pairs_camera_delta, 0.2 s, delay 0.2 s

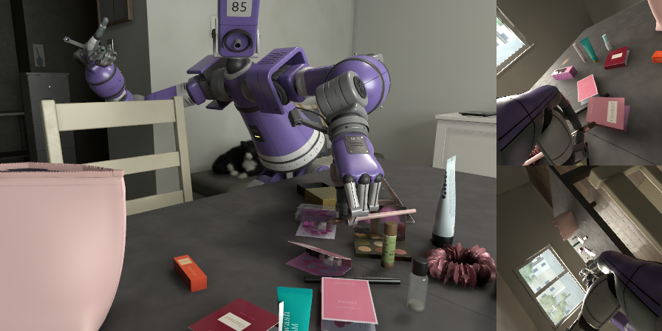R -406 -367 1091, 60 -47 -64, 16 86 -48, 96, tips 15 -13 123, 21 106 124, 4 107 125, -12 107 122. L 153 90 593, 1 99 16, -6 -16 98, 0, tips 18 -36 106, 19 -55 108, 6 -44 65, -10 -42 57. Camera 268, 0 -98 -22

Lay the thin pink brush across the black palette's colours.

R: position x=+0 y=+0 z=+0 thumb thumb_x=+0 thumb_y=+0 thumb_z=+0 index index_x=+0 index_y=-1 index_z=+0 middle middle_x=+0 middle_y=-1 middle_z=+0 ring ring_x=+0 ring_y=-1 ring_z=+0 | L: position x=-1 y=+14 z=+3 rotation rx=+0.0 ry=-0.7 rz=+2.2 grip=+1 thumb thumb_x=+0 thumb_y=-3 thumb_z=-1 index index_x=+0 index_y=+3 index_z=-2 middle middle_x=+0 middle_y=+0 middle_z=+0 ring ring_x=+0 ring_y=+0 ring_z=+0
